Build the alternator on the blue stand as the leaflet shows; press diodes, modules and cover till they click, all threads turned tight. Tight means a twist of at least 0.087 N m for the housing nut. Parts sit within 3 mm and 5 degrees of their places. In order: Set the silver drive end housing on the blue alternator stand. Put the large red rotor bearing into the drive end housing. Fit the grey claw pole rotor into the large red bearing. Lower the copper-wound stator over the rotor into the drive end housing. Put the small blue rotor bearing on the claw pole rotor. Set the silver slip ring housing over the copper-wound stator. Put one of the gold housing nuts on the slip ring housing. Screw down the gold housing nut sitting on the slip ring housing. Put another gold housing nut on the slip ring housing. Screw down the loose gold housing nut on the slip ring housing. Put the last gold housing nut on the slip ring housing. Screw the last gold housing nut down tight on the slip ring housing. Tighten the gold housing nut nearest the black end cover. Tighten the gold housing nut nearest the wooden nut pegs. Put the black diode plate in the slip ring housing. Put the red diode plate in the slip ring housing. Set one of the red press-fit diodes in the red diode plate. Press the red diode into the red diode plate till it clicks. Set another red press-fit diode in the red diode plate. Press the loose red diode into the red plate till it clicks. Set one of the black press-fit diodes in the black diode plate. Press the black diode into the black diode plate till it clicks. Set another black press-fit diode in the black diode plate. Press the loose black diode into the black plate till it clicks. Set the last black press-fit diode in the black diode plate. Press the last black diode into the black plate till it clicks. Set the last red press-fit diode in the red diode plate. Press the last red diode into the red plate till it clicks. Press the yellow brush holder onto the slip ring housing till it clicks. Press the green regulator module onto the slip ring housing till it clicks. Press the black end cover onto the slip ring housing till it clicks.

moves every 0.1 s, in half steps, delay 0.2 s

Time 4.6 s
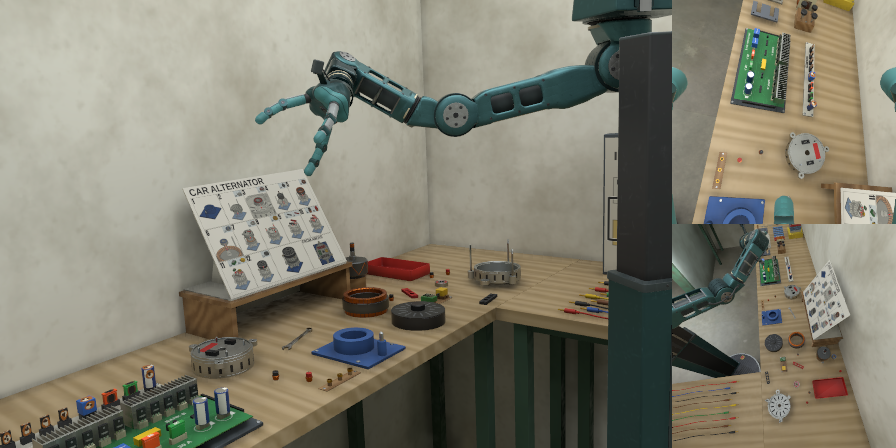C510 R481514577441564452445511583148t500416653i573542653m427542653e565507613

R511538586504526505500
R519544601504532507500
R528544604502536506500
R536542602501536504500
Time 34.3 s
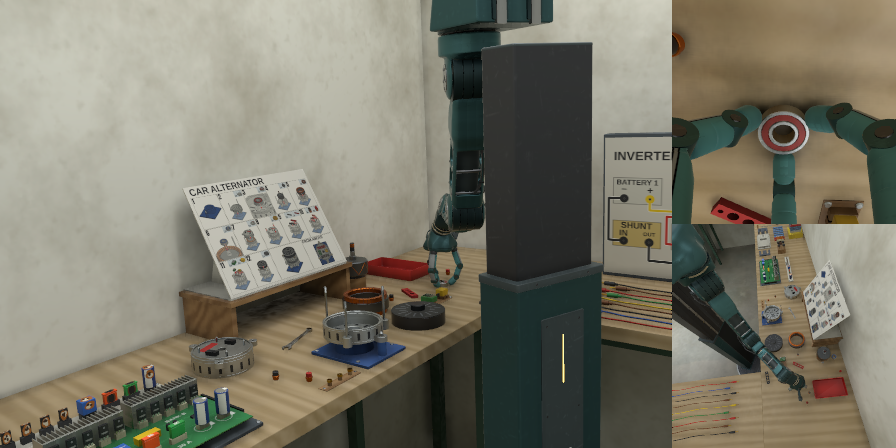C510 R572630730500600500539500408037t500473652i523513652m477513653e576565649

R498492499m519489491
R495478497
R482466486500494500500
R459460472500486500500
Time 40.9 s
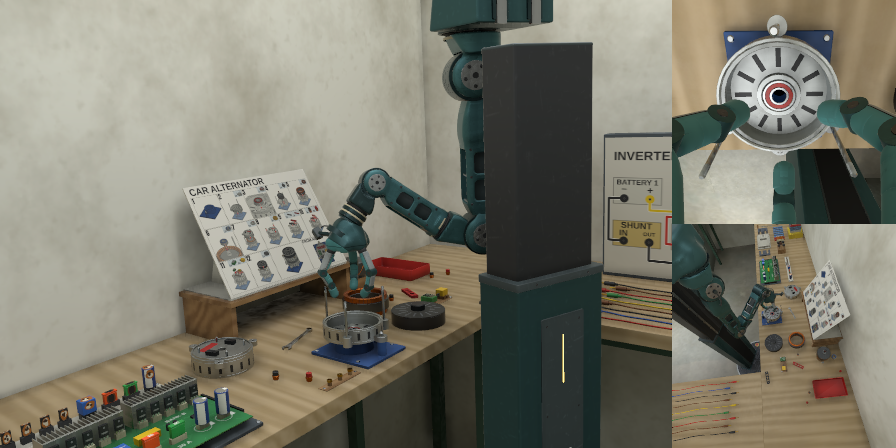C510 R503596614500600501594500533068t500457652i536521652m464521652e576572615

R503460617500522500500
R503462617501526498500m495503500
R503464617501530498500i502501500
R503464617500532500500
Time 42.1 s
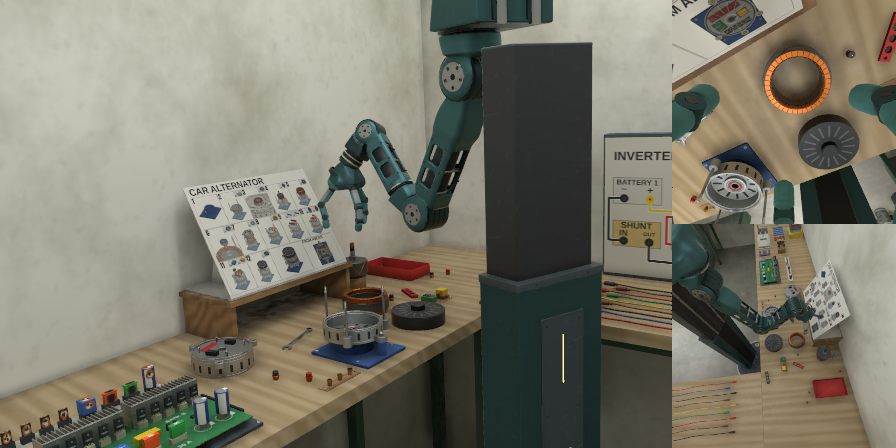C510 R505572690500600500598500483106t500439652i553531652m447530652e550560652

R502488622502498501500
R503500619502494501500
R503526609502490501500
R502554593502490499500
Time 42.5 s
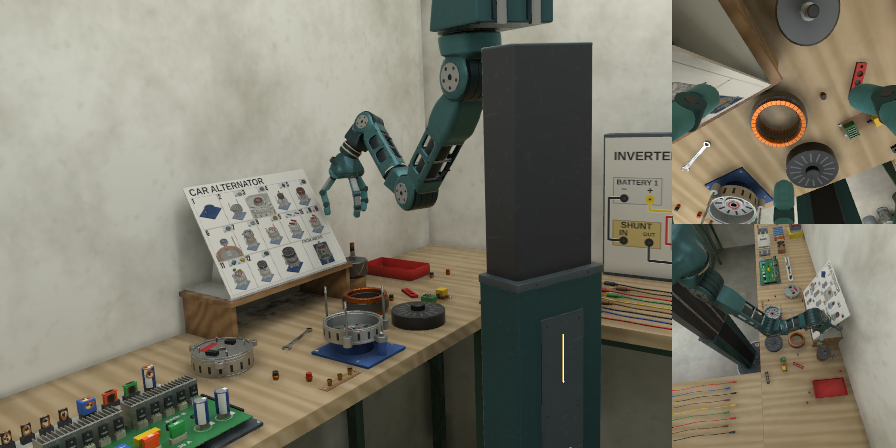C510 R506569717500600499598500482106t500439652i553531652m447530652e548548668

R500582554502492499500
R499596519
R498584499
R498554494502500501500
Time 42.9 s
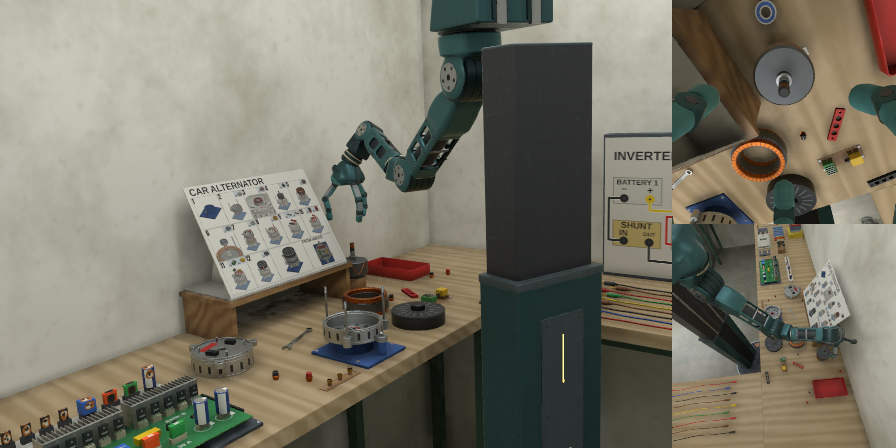C510 R507582733501600499599499487106t500439652i553531652m447530652e549544673

R499526496
hold
R500502500
hold
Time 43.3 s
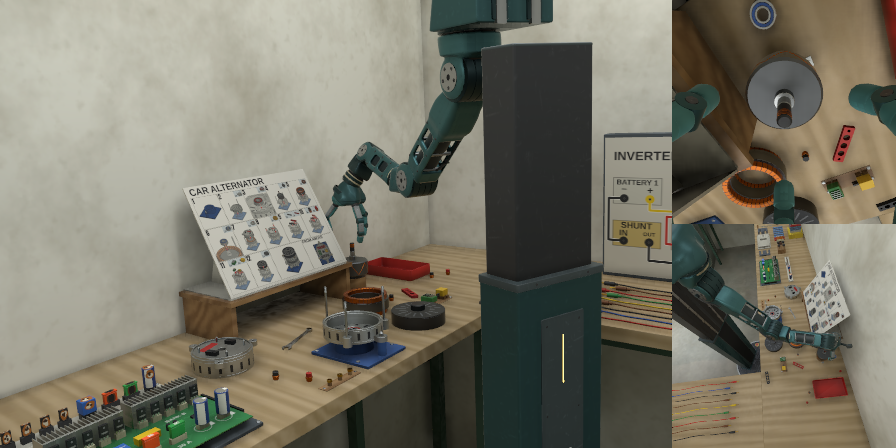C510 R506592733500600500599500487106t500439652i553531652m447530652e550546671

R498504501
R499522498
R499542498
R500560500
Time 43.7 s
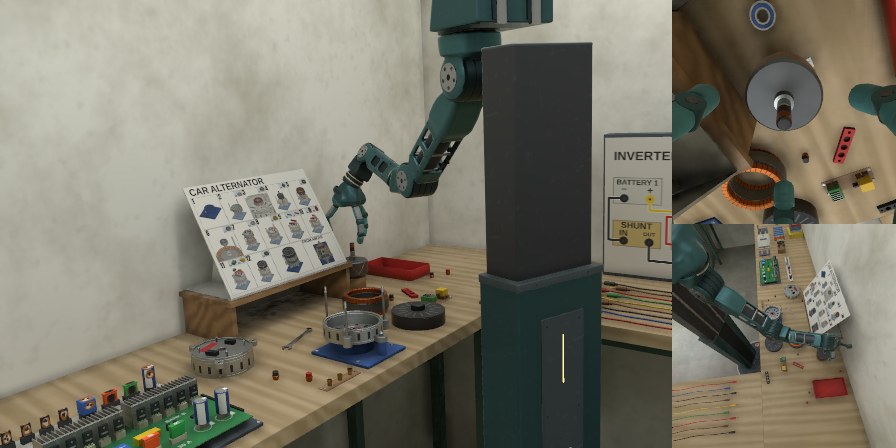C510 R506593733500600500599500487106t500439652i553531652m447530652e550547671

R501564502
R500554500
R500540500
R500530500
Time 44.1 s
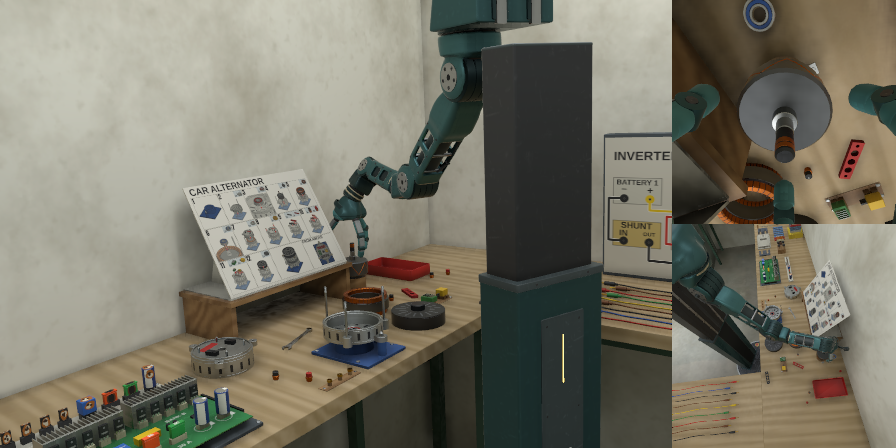C510 R506606733500600499599500487106t500439652i553531652m447530652e550547671

R500524500
R500514500
hold
R500500500
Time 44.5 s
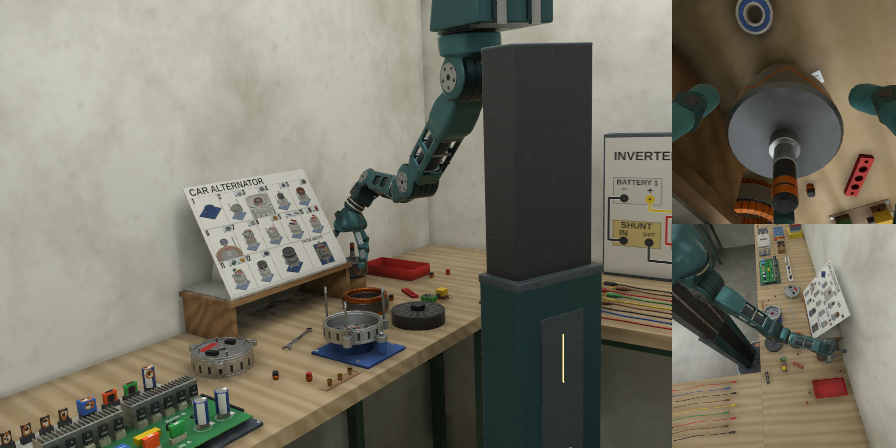C510 R506612733500600500599500487106t500439652i553531652m447530652e550547671

hold
Rt500504500i497499500m503498500
Rt500506500i496497500m505497500
hold
Ri496497500m505497500
Ri496497500m505497500
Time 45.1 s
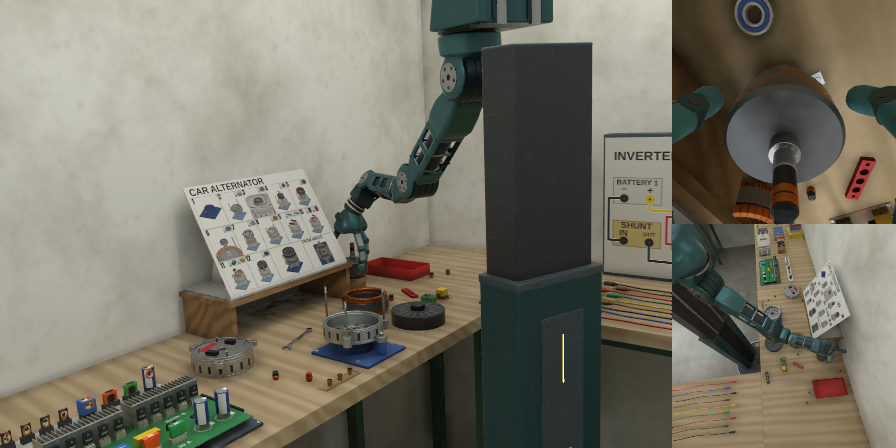C510 R506613733500600500599500487097t500444652i550529652m451528652e550547671

Ri496497500m505497500
Rt500502500i496497500m505497500
Rt500505500i496497500m504497500
Ri496497500m500500501
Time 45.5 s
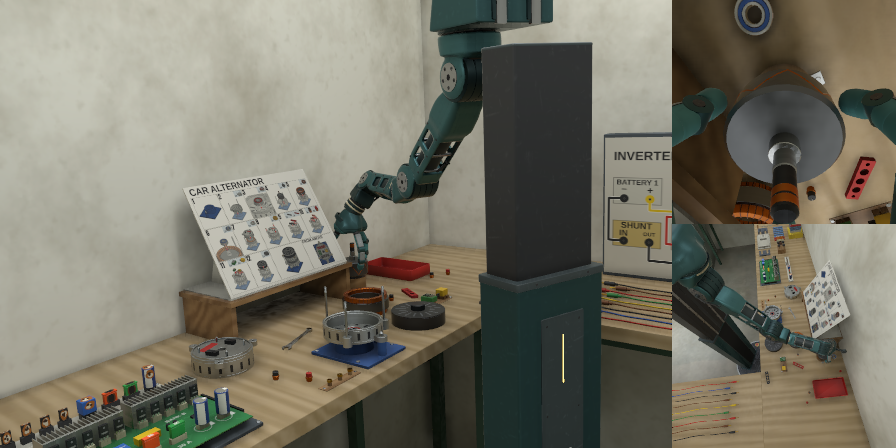C510 R506613733500600500599500487089t500445652i545526652m456526652e550547671

R500500500t500505500i499500500
Rt500505500
Rt500501500
Rt500516497i479488495m521488495
Rt500532491i459476484m541476484
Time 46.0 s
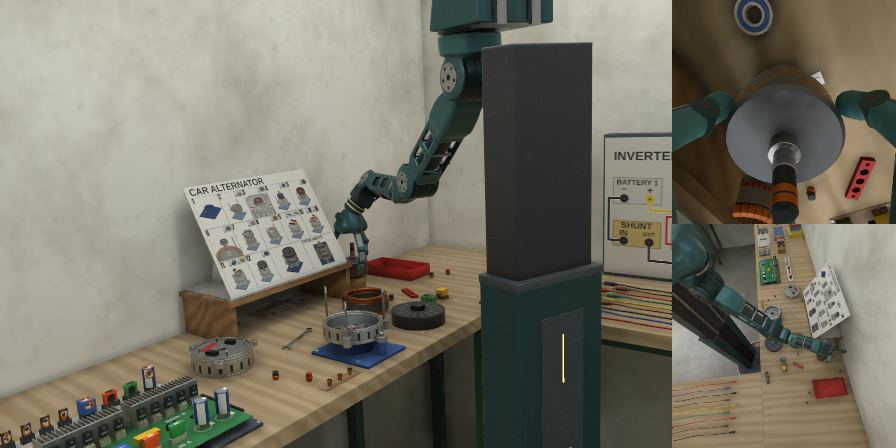C510 R506613733500600500599500487083t500451652i544525652m457525653e550547671

R500498500t500544483i446469470m553470470
R500482500
R500462500i448470471
R499426502
R500388500
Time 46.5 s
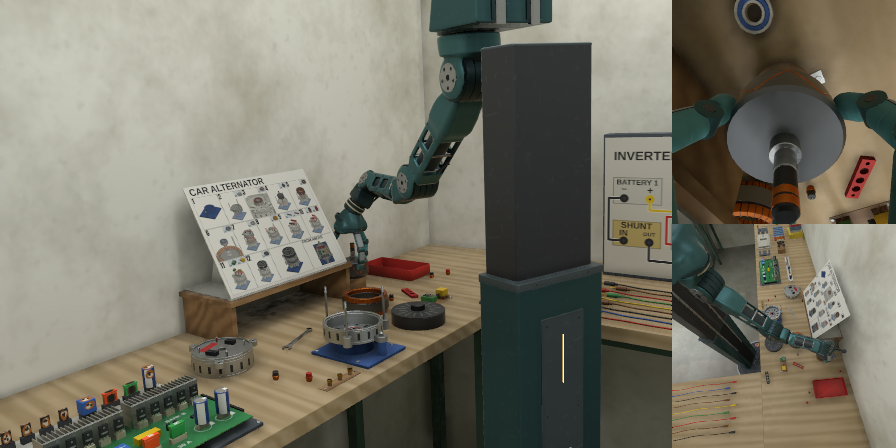C510 R506612733501600499599499488080t500453652i542524652m458524652e551548670

R501366498
R500344494502500501500
R499352475505496503500
R497378449510492506500
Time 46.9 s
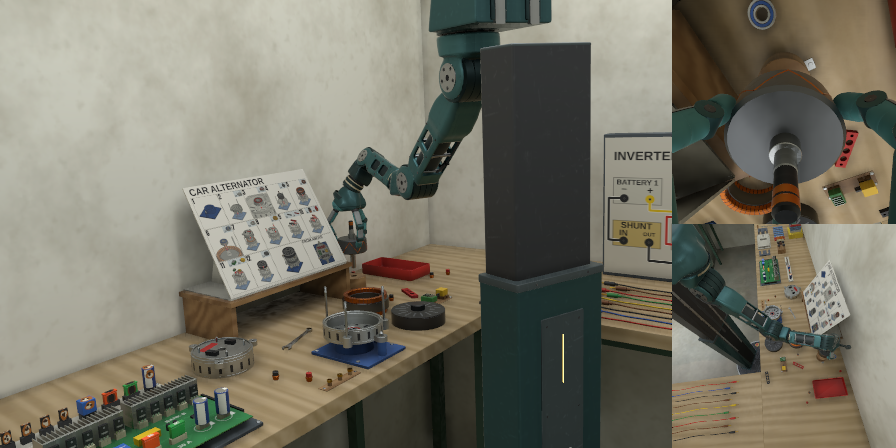C510 R507588732500600499599500487080t500453652i542524652m458524652e550546671

R498422409513488509500
R498446385518484512500
R500468369517482510500
R499478368515482510500
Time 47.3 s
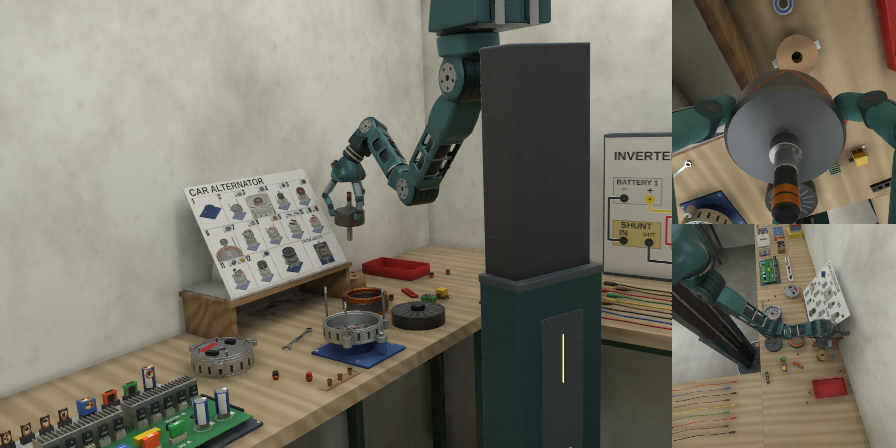C510 R506572716494599509600506496080t500453652i542524652m458524652e551554662

R498490372511482509500
R497500376507482511500
R497504376505480509500
R499506374502480506500
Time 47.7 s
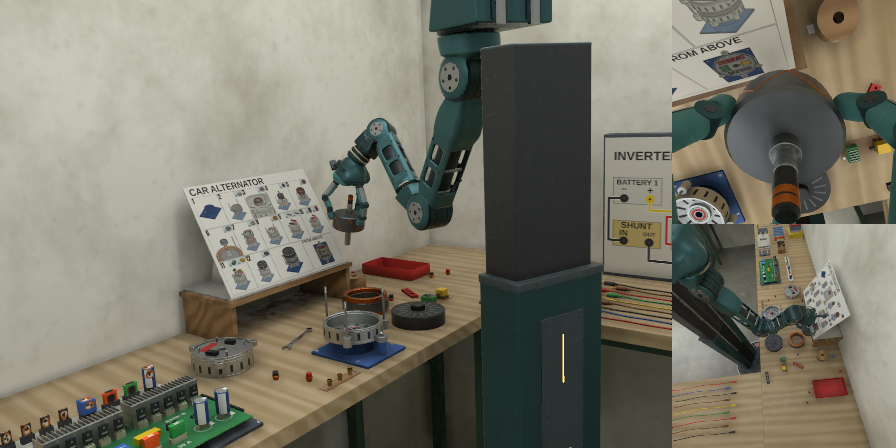C510 R505572689486598516599513510080t500453652i542524652m458524652e556565643

R499506376499482504500
R497510376497482503500
R498512378496482501500
R499516380493482498500
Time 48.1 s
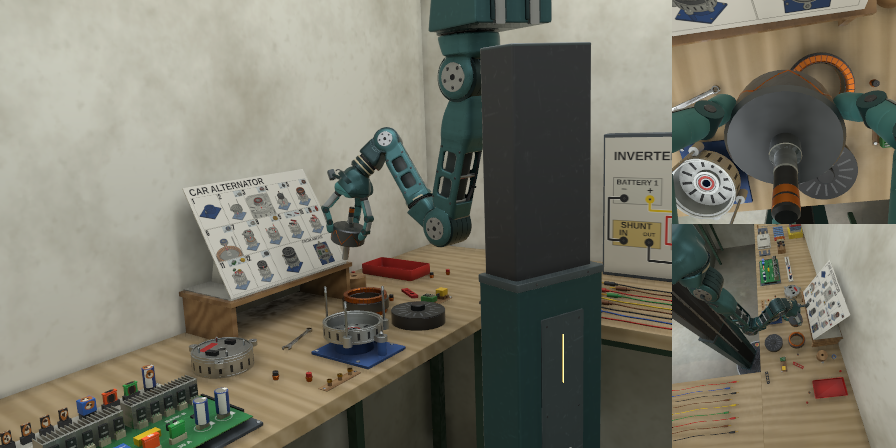C510 R504576662481597513596515524080t500453652i542524652m458524652e564571626

R497518381490482494500
R497520381490482492500
R497524383491482490500
R498528385492482486500
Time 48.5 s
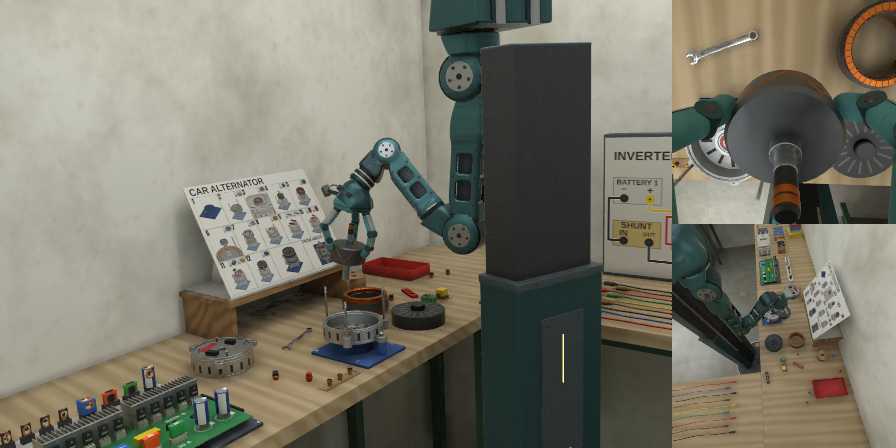C510 R504583636485599505592513536080t500453652i542524652m458524652e573572616

R497534391495484483500
R497536404498486484500
R496532433497490488500
R498522463498494494500
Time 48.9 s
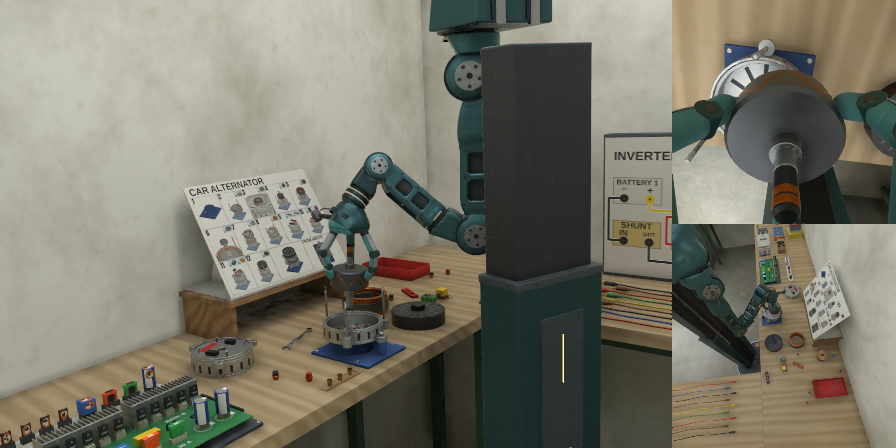C510 R503593612497600501588502547080t500453652i542524652m458524652e576572615

R500506485499498498500
hold
hold
R503494503
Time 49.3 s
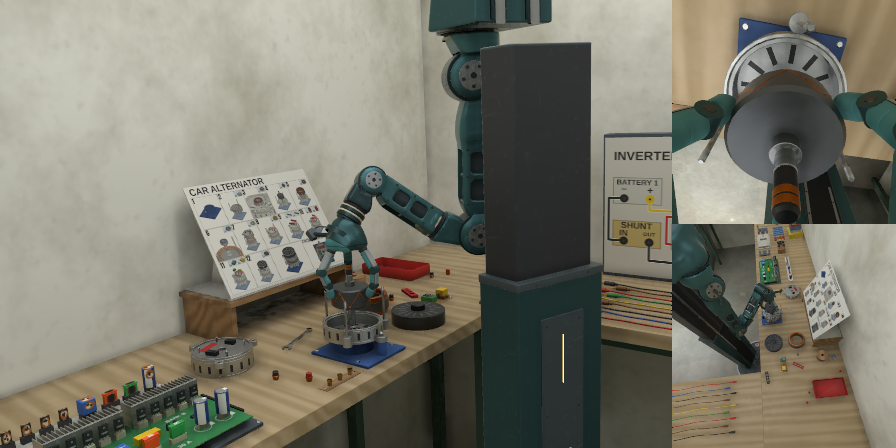C510 R503598607500600500587500549080t500453652i542524652m458524652e576572616

R505502503498500501500
R504506501
R502502499
R502502499
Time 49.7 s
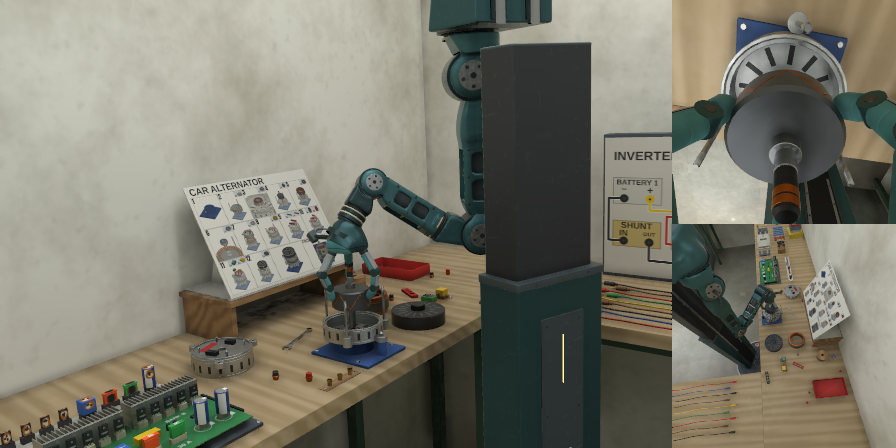C510 R503600608500600499587500549080t500453652i542524652m458524652e578572615

R502502499
R502500499
hold
hold
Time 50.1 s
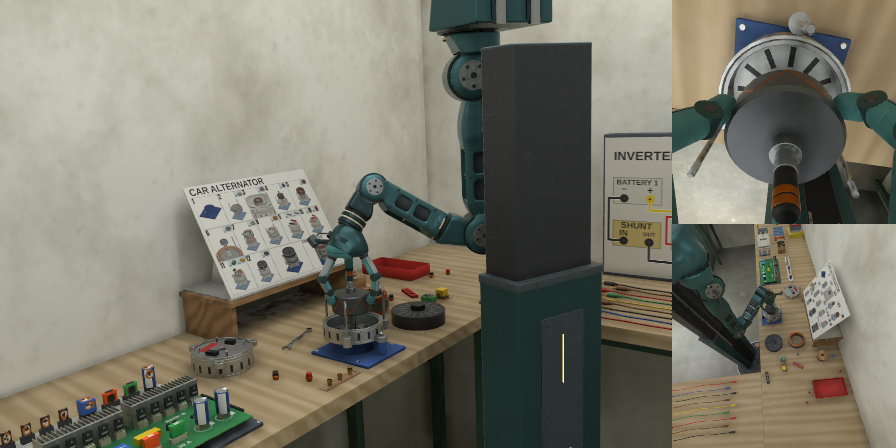C510 R503602607500600499587501549080t500453652i542524652m458524652e579572615

hold
R502492501
R502490501
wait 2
R501490502
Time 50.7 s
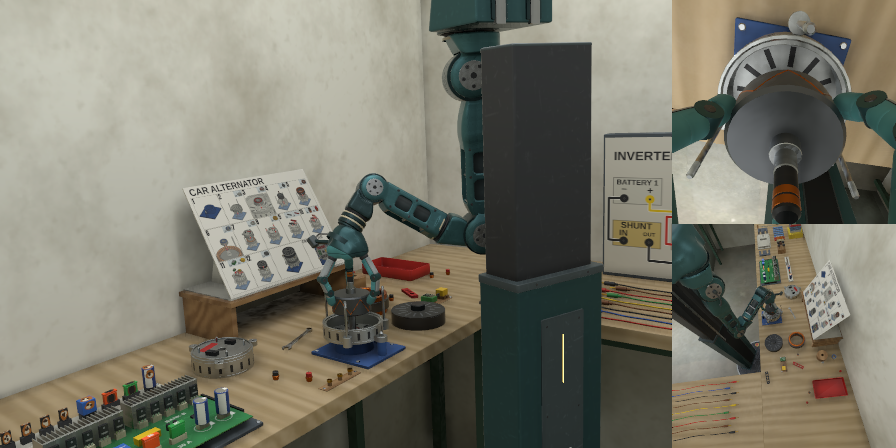C510 R503602608500600499587500549080t500453652i542524652m458524652e579572615

hold
R500490500
hold
R501490498
hold
R503490497
hold
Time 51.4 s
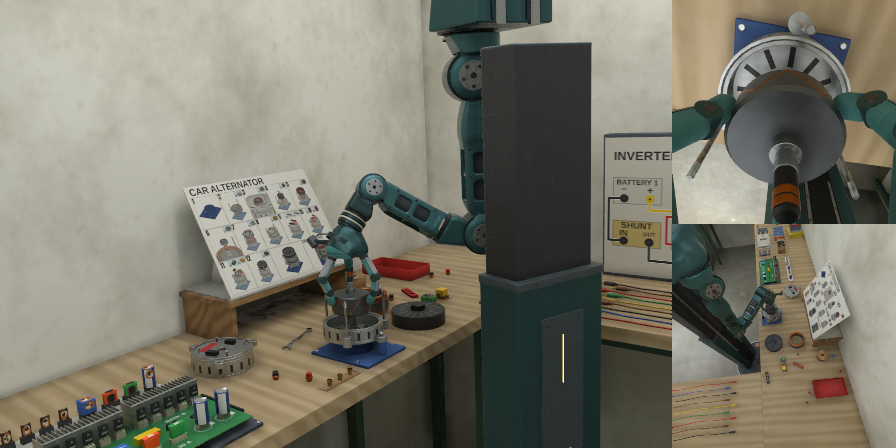C510 R503602608500600499587500549080t500453652i542524652m458524652e579572616

R504490499
hold
R504490501
R505490503
R503490503
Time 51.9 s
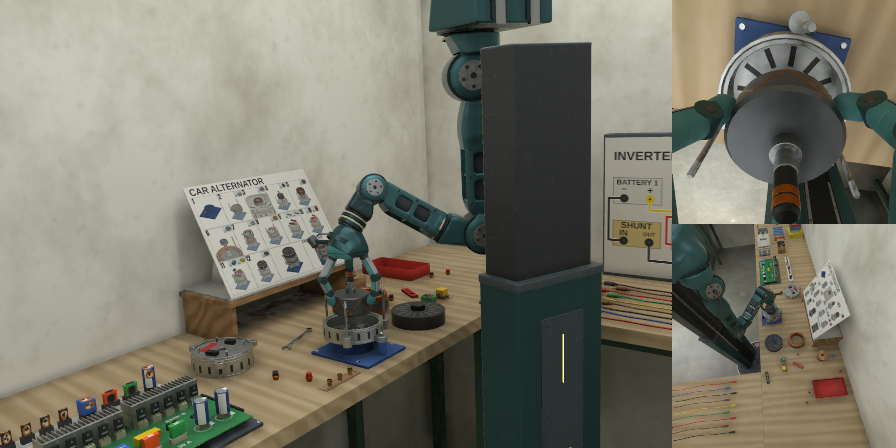C510 R503602607500600499587500549080t500453652i542524652m458524652e579572616

hold
R501490502
hold
R500490500
hold
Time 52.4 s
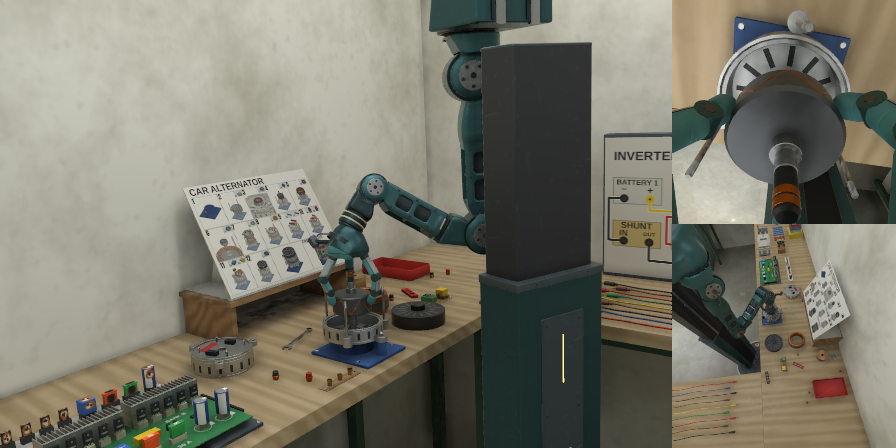C510 R503602608500600499587500549080t500453652i542524652m458524652e579572615

R501492498
R502494499
R502494499
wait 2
R500492500
R500490500
R501490502
R501490504
R499490502
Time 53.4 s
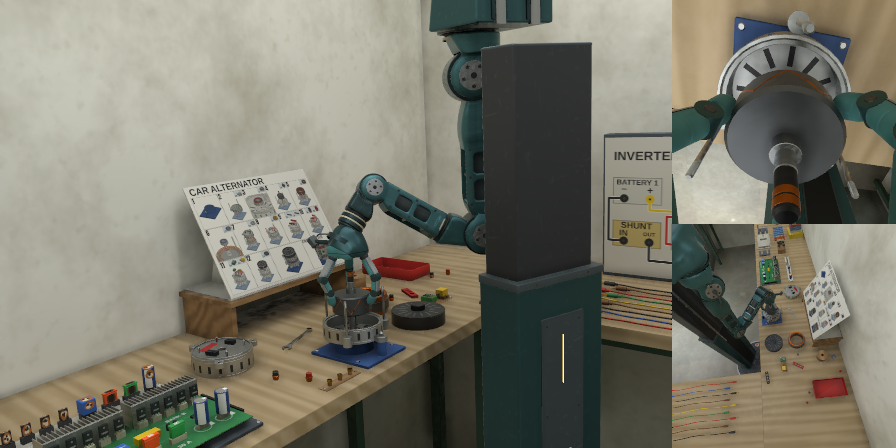C510 R503602608500600499587500549080t500453652i542524652m458524652e579572615

R498490501
R498490499
R499490498
R501490496
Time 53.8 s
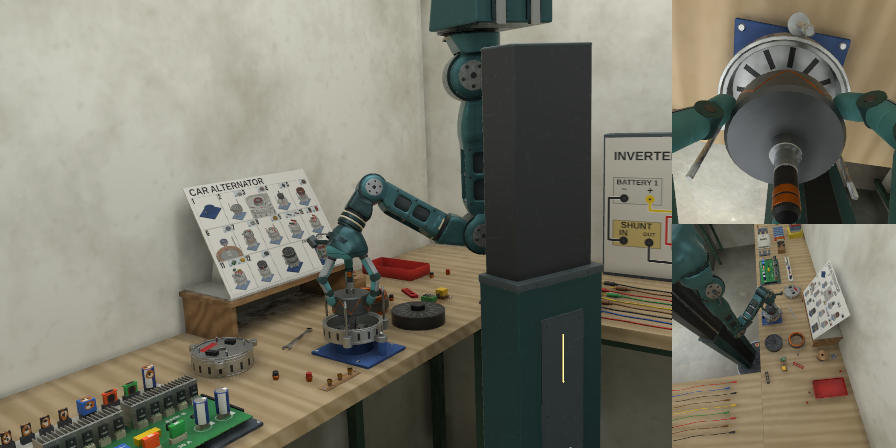C510 R503602608500600499587500549080t500453652i542524652m458524652e578572615

hold
R503490495
R505490496
R506490498
